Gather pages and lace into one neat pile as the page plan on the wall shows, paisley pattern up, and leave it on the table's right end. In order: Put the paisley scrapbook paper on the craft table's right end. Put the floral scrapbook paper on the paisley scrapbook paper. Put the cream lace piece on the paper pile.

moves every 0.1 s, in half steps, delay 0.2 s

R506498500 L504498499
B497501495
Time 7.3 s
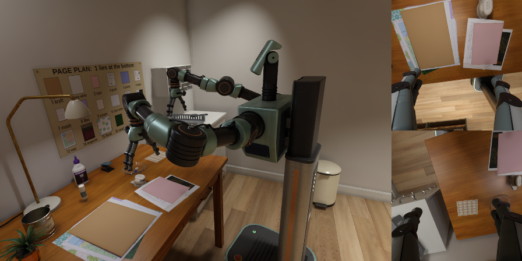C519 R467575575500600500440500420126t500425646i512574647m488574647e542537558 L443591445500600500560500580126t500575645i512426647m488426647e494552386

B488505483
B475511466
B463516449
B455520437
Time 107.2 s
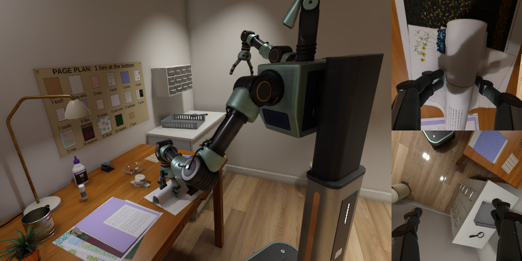C519 R578528628484599502401484494126t500425646i512574647m488574647e618501559 L460650472499600500579500438055t500540646i512468647m488467647e501586404

L508436509t500498499i500506499m500505499
L508424512
L509418513
L508428512t500498500i500502500m500502500
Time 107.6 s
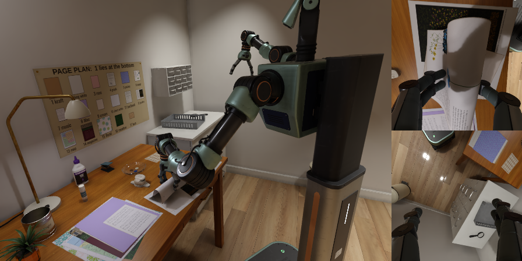C519 R578528628484599502401484494126t500425646i512574647m488574647e618501559 L461641474499600499579500438045t500535645i512473646m488473646e497582402

L506440508m500502500
L505452506i500502500m500502500
L504468502t500499500m500502500
L504480502
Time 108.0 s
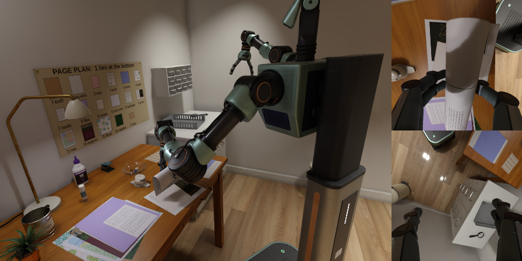C519 R578528628484599502401484494126t500425646i512574647m488574647e618501559 L462626476499600500579500438039t500532645i512476646m488475646e491576402

L503488500
Li500500501
L502498499
hold
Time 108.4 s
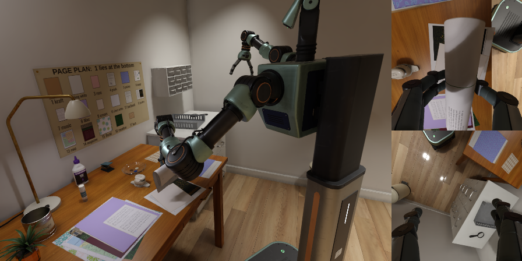C519 R578528628484599502401484494126t500425646i512574647m488574647e618501559 L463621477499600500579500438037t500532645i512477646m488477646e490574403

hold
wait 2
L503500497t500500501m500500501
hold
hold
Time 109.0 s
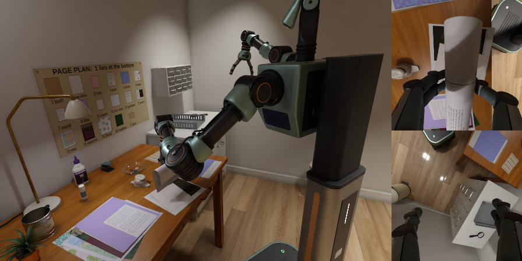C519 R578528628484599502401484494126t500425646i512574647m488574647e618501559 L463622477500600500579500438037t500531645i512477647m488477646e490575403

Li500501500m500501500
Lt500499500
hold
L501498504i500501500m500501500
L500498518501498502500
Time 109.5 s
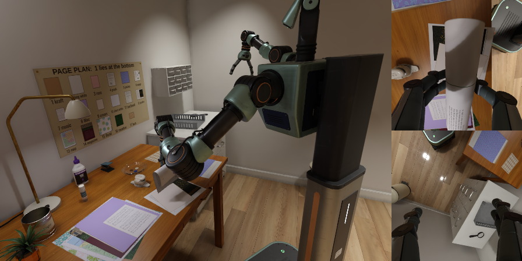C519 R578528628484599502401484494126t500425646i512574647m488574647e618501559 L463622477500600499579500438037t500531646i512478647m488477647e490575403

L493500538501496502500i500501500m500501500
L481500561503494503500t500499500
L473502583503494503500m500501500
L475502597501492504500i500501500
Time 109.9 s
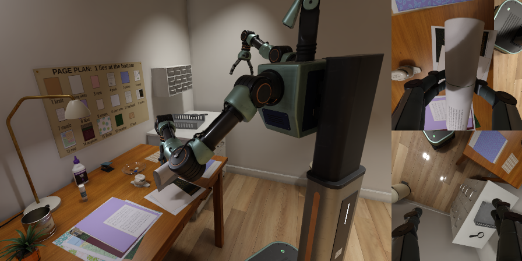C519 R578528628484599502401484494126t500425646i512574647m488574647e618501559 L462622481499600500580501439036t500531646i512479647m488478647e492579408

L488502610501492504500
L505502617502492506500t500499500m500501500
L522502618502492506500
L536500619504492505500i500501500
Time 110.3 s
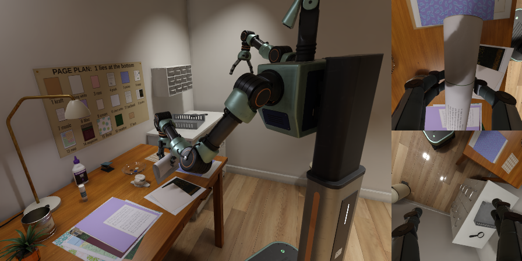C519 R578528628484599502401484494126t500425646i512574647m488574647e618501559 L457623500498600501583503444034t500530646i512479647m488479647e498589435

L542500617504492505500m500501500
L542502614502492506500t500499500
L534502611501492504500
L527502611503492503500i500501500
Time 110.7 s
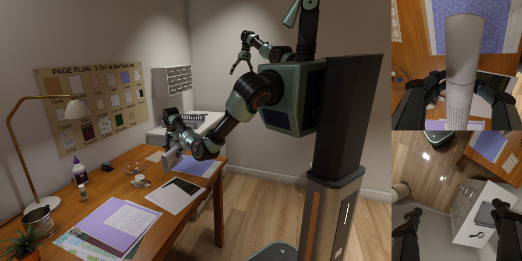C519 R578528628484599502401484494126t500425646i512574647m488574647e618501559 L463624525495600503586506449033t500530646i512480646m488479647e509589460

L525512597503492503500m500501500
L535532575502494499500t500499500
L545550541499496496500
L554564504498496491500i500501500
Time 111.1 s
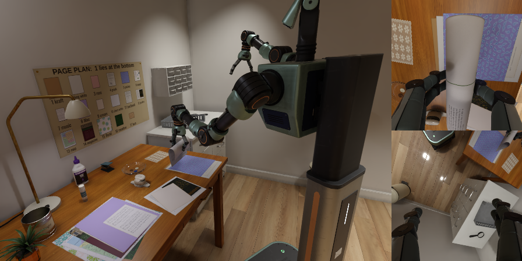C519 R578528628484599502401484494126t500425646i512574647m488574647e618501559 L469625548493600503588508454031t500529646i512481646m488480647e515579479

L551568480497498490500m500501500
L543560474495500488500
L531544481497500490500t500499500
L521530487496500493500
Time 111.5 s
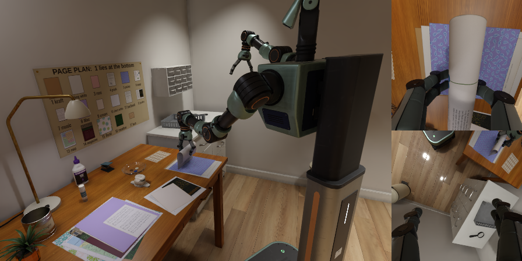C519 R578528628484599502401484494126t500425646i512574647m488574647e618501559 L479638552498600500590502456030t500528646i512481646m488481647e520580482

L512518492498500494500
Li500501500m500501500
hold
Lt500499500
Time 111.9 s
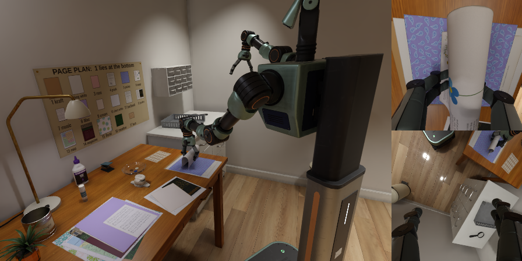C519 R578528628484599502401484494126t500425646i512574647m488574647e618501559 L484645549504600498589495455029t500527646i512482646m488481647e521581481

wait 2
Li500501500
L500498497m500501500
hold
Lt500499500
L500496497
hold
Li500501500
hold
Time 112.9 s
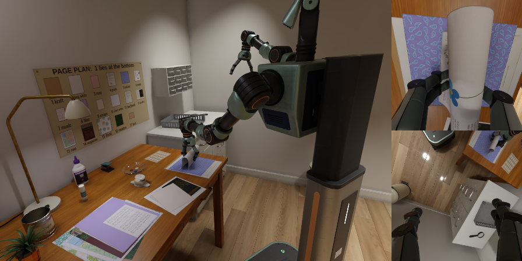C519 R578528628484599502401484494126t500425646i512574647m488574647e618501559 L484645549504600498589495456026t500526646i512483646m488483647e520581481

Lt500505501i500493502m500493502
L502496496t500519501i500475502m500476502
L502494496t500530500i500462500m500463500
L500494497t500527498i500466498m500466498
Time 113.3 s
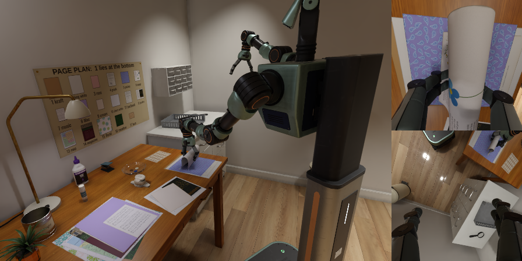C519 R578528628484599502401484494126t500425646i512574647m488574647e618501559 L484645549504600498589495456032t500529646i512480648m488479648e520581481

L502486499t500517499
L500476497t500507499
L493474480
L481478456m500499500
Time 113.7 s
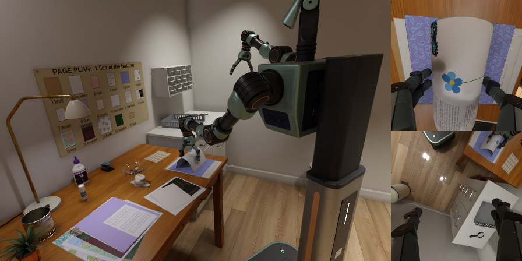C519 R578528628484599502401484494126t500425646i512574647m488574647e618501559 L484644549504600498589495456097t500558646i512444647m488443647e520581481

L467478428t500501500i500499500
L456476406501500502500
L449480394
L447488388
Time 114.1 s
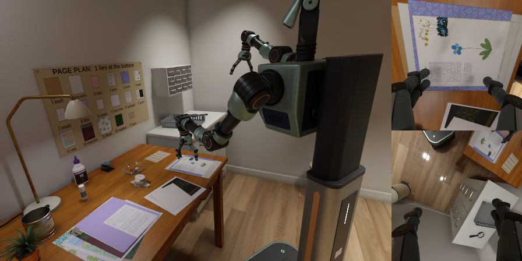C519 R578528628484599502401484494126t500425646i512574647m488574647e618501559 L479639539504600498589495456101t500559646i512442646m488441647e519586474

L447494388498500501500
L449500391
L449502391
L449500391501500502500
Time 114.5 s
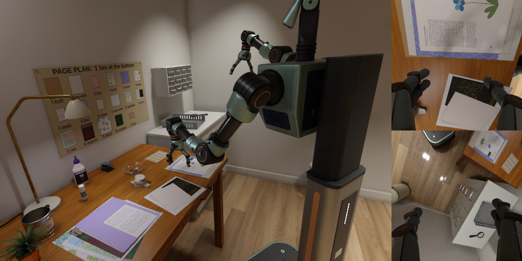C519 R578528628484599502401484494126t500425646i512574647m488574647e618501559 L468637516503600498589497455101t500560646i512441646m488441647e512593455

L449500391
L448500389
L448502389500500500500
L448500389
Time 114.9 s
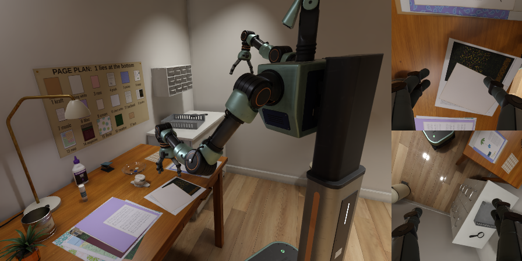C519 R578528628484599502401484494126t500425646i512574647m488574647e618501559 L457638494502600499589498455101t500560646i512441646m488441647e502592432

L449500388501500502500
L449500391
L449500388500500503500
L448500389
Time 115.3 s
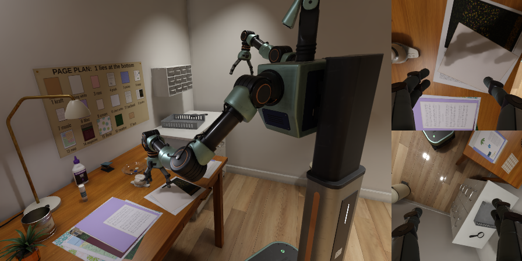C519 R578528628484599502401484494126t500425646i512574647m488574647e618501559 L446638471501600499589499455101t500560646i512441646m488441647e492580409

L449500391
L448502389501500502500
L455516401
L464534418
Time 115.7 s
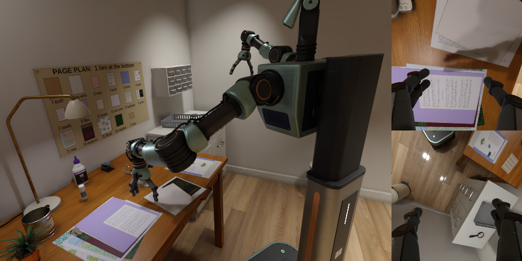C519 R578528628484599502401484494126t500425646i512574647m488574647e618501559 L435639449500600499589499455101t500560646i512441646m488441647e485560392

L474548438
L486550465
L494542481
L499530490
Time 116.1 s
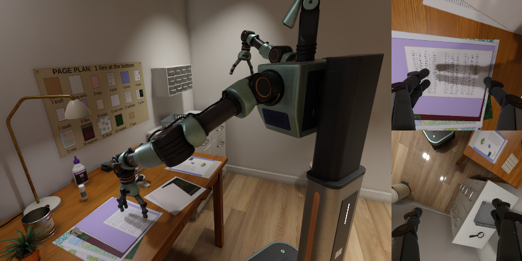C519 R578528628484599502401484494126t500425646i512574647m488574647e618501559 L427647433500600500589500455101t500560646i512441646m488441647e484553389

L502514496
L504504499
hold
hold
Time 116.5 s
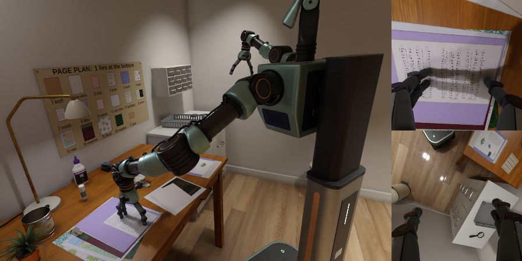C519 R578528628484599502401484494126t500425646i512574647m488574647e618501559 L426653432500600500589500455101t500560646i512441646m488441647e487562391

Lt500497500i500503500m500503500
L503500497t500489500i500512500m500511500
Lt500488500i500513500m500512500
Li500513500m500513500
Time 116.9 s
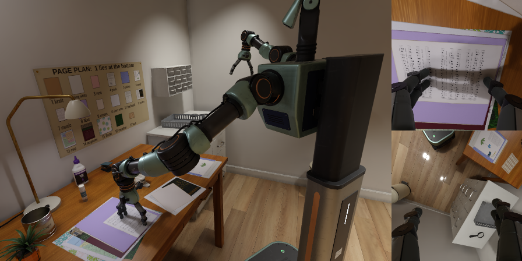C519 R578528628484599502401484494126t500425646i512574647m488574647e618501559 L426653432500600500589500455099t500559646i512443646m488442646e487562391

L502500499501500502500t500493500i500513500m500513500
L502500499t500495500i500513500m500513500
Lt500493500i500512500m500513500
L503498500500500500500t500491500i500511500m500512500
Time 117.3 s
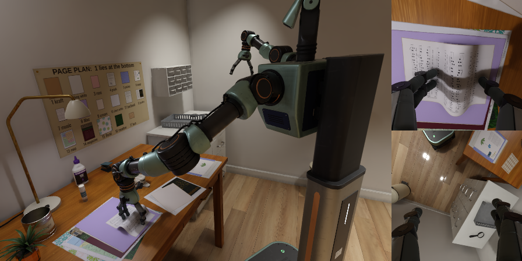C519 R578528628484599502401484494126t500425646i512574647m488574647e618501559 L426653432499600500589501455076t500550645i512458646m488456646e487561391

L503496500t500490500i500505500m500506500
L503492500t500489500i500505500m500505500
L503486500t500489500m500504500
L503480500t500498500i500504500
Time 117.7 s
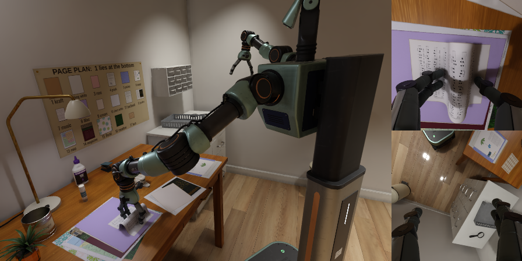C519 R578528628484599502401484494126t500425646i512574647m488574647e618501559 L426652432499600500589501455055t500540645i512468646m488467646e487561390

L503474497t500499500i500505500m500505500
L503470500t500499500i500505500m500505500
L497462508
L491456518t500497500i500503500m500503500
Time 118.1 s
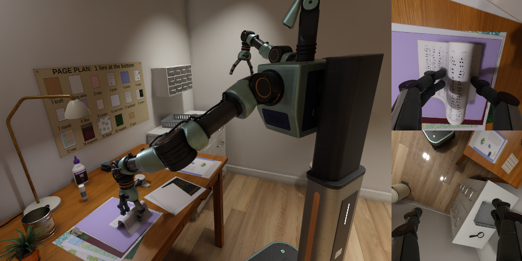C519 R578528628484599502401484494126t500425646i512574647m488574647e618501559 L426649432499600500589501455045t500534645i512473646m488472646e486557389

L485442529i500503500m500503500
L480430532
L479426534t500498500i500502500
L483434530m500501500
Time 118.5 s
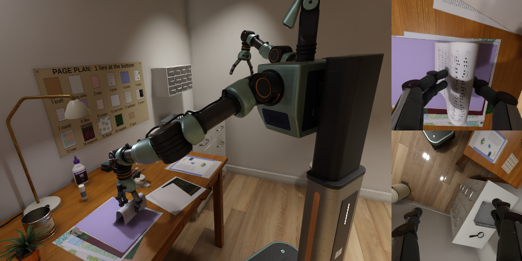C519 R578528628484599502401484494126t500425646i512574647m488574647e618501559 L424639436499600500589501455038t500532646i512477646m488476646e483551390

L488446523i500501500m500501500
L490456519i500501500
L495470512m500501500
L498480507
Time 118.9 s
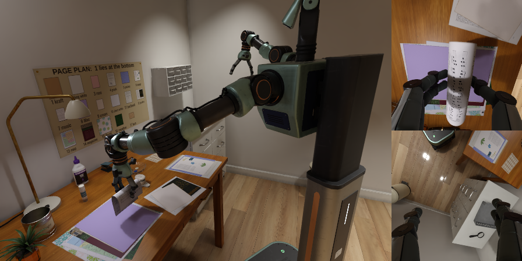C519 R578528628484599502401484494126t500425646i512574647m488574647e618501559 L420627442499600500589501455036t500530646i512478646m488477646e480549392

L501490502
hold
hold
hold
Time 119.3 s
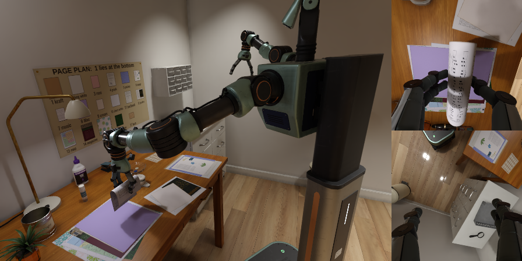C519 R578528628484599502401484494126t500425646i512574647m488574647e618501559 L419624444499600500589501455035t500530646i512478646m488478646e480549394

L504496499
hold
L507496499
L506496498
hold
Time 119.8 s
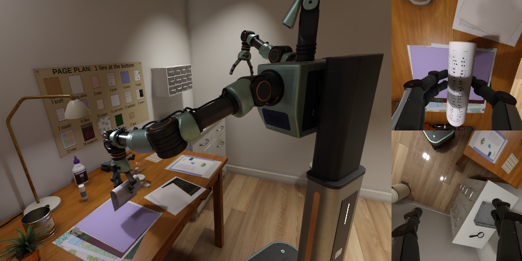C519 R578528628484599502401484494126t500425646i512574647m488574647e618501559 L419624444499600500589501455035t500530646i512478646m488478646e480549394

hold
hold
L512496514
L520498533
L532500559501500502500
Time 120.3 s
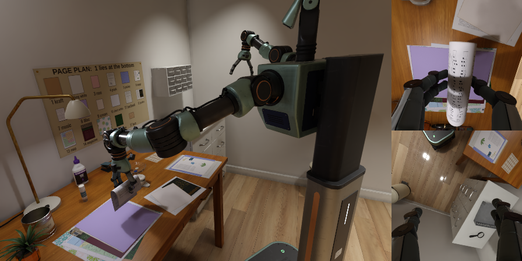C519 R578528628484599502401484494126t500425646i512574647m488574647e618501559 L419624444499600500589501455035t500530646i512478646m488478646e480549394

L542500577
L551500593500500503500
L553500599501500504500
L553500602
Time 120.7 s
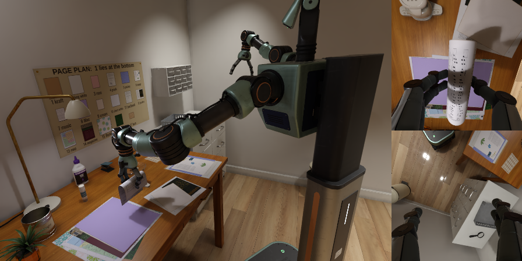C519 R578528628484599502401484494126t500425646i512574647m488574647e618501559 L424624455499600501589501455035t500530646i512478646m488478646e481558398

L553500602
L555502605501500502500
L554502604
L554502604503500503500
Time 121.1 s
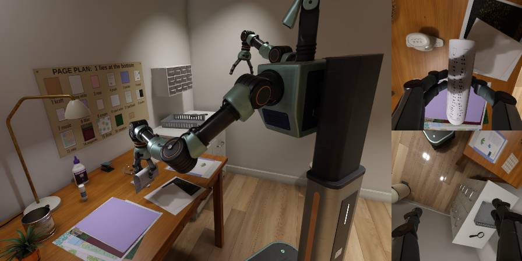C519 R578528628484599502401484494126t500425646i512574647m488574647e618501559 L435625476497600501589503455035t500530646i512479646m488478646e486574413

L553502599
L554502601501500504500
L553502602
L553500605
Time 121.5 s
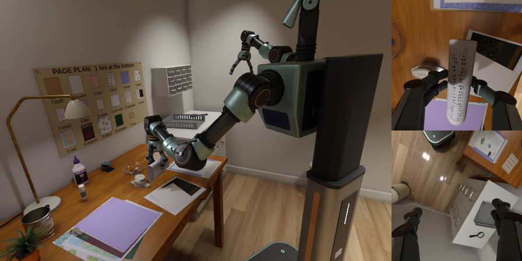C519 R578528628484599502401484494126t500425646i512574647m488574647e618501559 L445626497496600502589505455035t500530646i512479646m488478646e494585433

L553502602501498502500
L553502602503498503500
L553502599
L552500601503500503500
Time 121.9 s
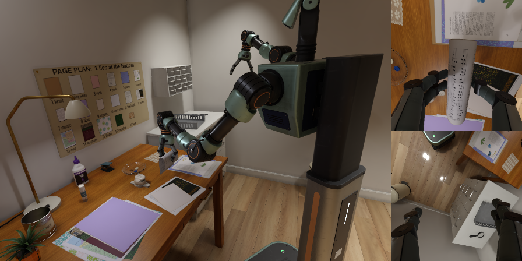C519 R578528628484599502401484494126t500425646i512574647m488574647e618501559 L456627519494600502589506456035t500530646i512479646m488478646e504588455

L553502602
L556510597
L561520584500500500500
L564542545499500496500
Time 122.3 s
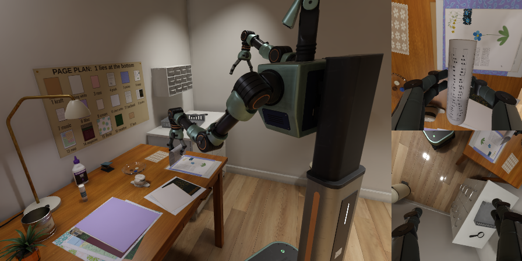C519 R578528628484599502401484494126t500425646i512574647m488574647e618501559 L466627540493600503590508456035t500530646i512479646m488478646e514584473

L561562503497500490500
L551568480495500488500
L538554480495500488500
L525538484495500488500
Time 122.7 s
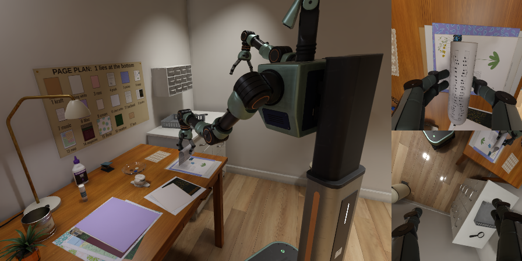C519 R579528628484599502401484494126t500425646i512574647m488574647e618501559 L479636551496600501590504456035t500530646i512479646m488478646e521581480

L515522490497500490500
L508510494
hold
hold
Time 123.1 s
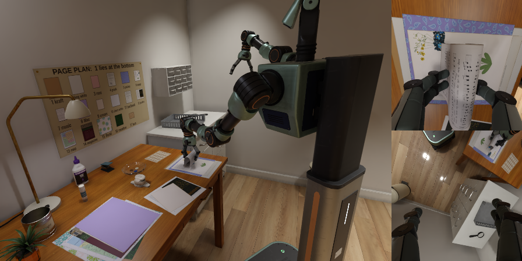C519 R578528628484599502401484494126t500425646i512574647m488574647e618501559 L485645548504600498590496456035t500530646i512479646m488478646e522583480

hold
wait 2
L499500498
hold
hold
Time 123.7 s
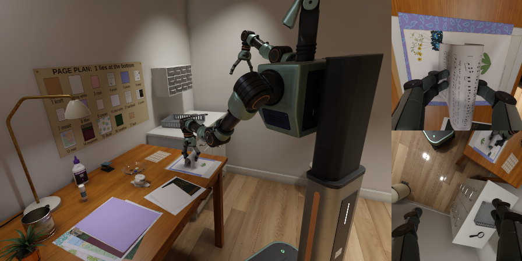C519 R578528628484599502401484494126t500425646i512574647m488574647e618501559 L485646548505600498590495456035t500530646i512479646m488478646e522583479

L500496497
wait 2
Lt500511503i500488504m500488504
L500496497t500530504i500465505m500465505
L500494497t500541500i500456501m500457501
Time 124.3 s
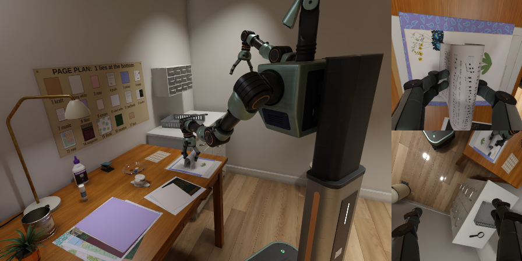C519 R578528628484599502401484494126t500425646i512574647m488574647e618501559 L485646548505600498590495456035t500530646i512479646m488478646e522583479

L500492497i500465497m500466497
L503484497t500517496i500477495m500478495
L500476494t500507498
L491474477
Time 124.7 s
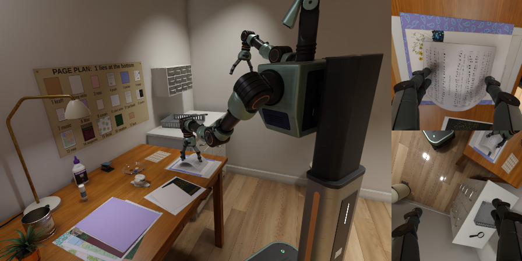C519 R578528628484599502401484494126t500425646i512574647m488574647e618501559 L485645548505600498590495456113t500568648i512438650m488437650e521583479

L477480454t500502499
L465482428
L453480411500500503500
L447482398
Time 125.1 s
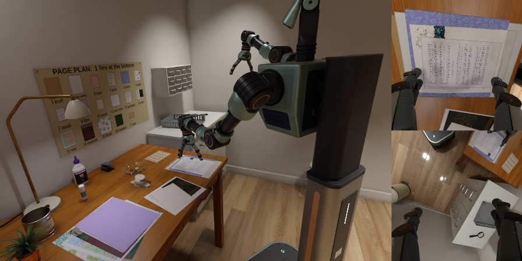C519 R578528628484599502401484494126t500425646i512574647m488574647e618501559 L483641544504600498590495456126t500575646i512426647m488427647e521585476

L446488394
L446494394500502500500
L446498396
L443500393
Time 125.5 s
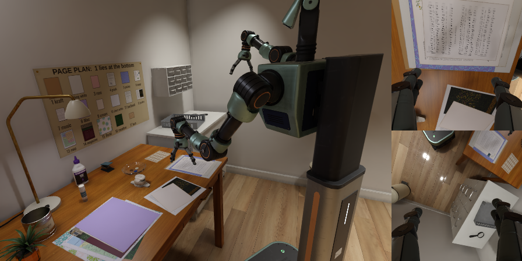C519 R578528628484599502401484494126t500425646i512574647m488574647e618501559 L472638524503600498590497456126t500575645i512426647m488427647e515592460

L445500395500500500500
L446500396501500502500
L447500398
L447500395
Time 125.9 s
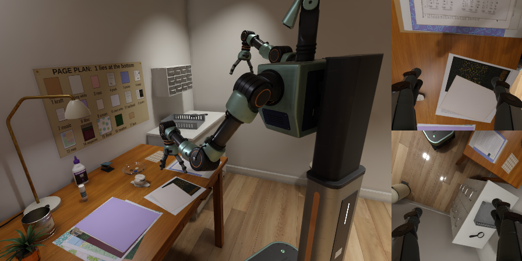C519 R578528628484599502401484494126t500425646i512574647m488574647e618501559 L461638503503600498589497455126t500575645i512426647m488427647e504593439

L446500394
L447500398501502502500
L445500395
L447500395
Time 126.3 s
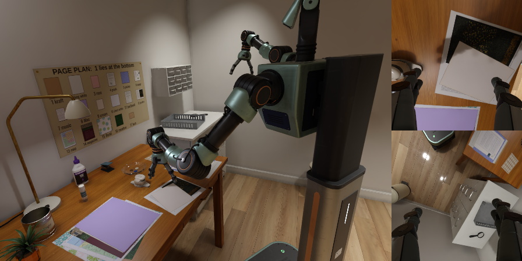C519 R578528628484599502401484494126t500425646i512574647m488574647e618501559 L450638482502600499589498455126t500575645i512426647m488427647e495585417

L446500394
L447500395500500503500
L447500395
L449502397501502502500
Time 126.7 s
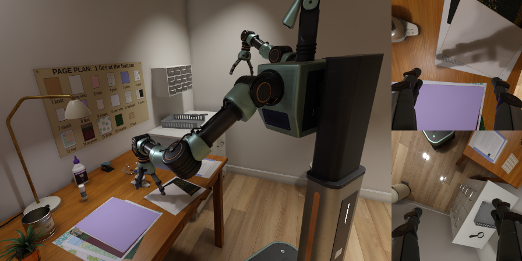C519 R578528628484599502401484494126t500425646i512574647m488574647e618501559 L438639460502600499589498454126t500575645i512426647m488427647e487569399

L450506401
L457522413
L466538429
L478550453
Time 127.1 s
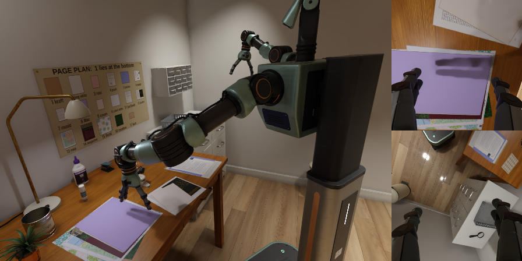C519 R578528628484599502401484494126t500425646i512574647m488574647e618501559 L426640439500600500588500453126t500575645i512426647m488427647e483553390

L488550471500500503500
L497538487
L499524493
L503510497
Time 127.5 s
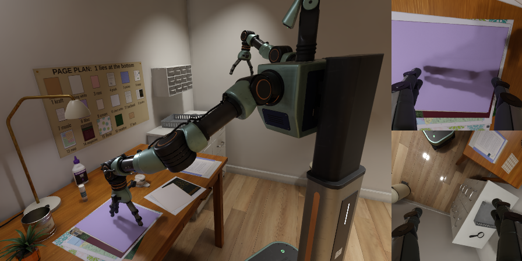C519 R578528628484599502401484494126t500425646i512574647m488574647e618501559 L421650428500600501588500453126t500575645i512426647m488426647e485560392

L504502499
hold
hold
Lt500495500i500504500m500504500
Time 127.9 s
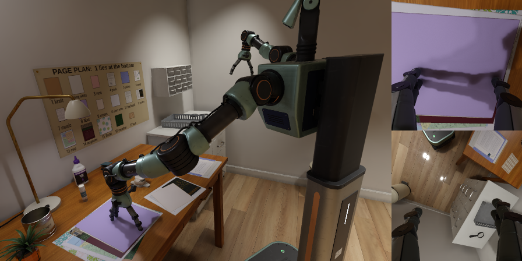C519 R578528628484599502401484494126t500425646i512574647m488574647e618501559 L420653427499600500588501453126t500575645i512426647m488426647e486564394

L503500497t500488500i500512500m500512500
L503500497500500500500t500487500m500512500
Lt500487501i500512500m500512500
Lt500490501i500512500m500512500
Li500512500m500513500
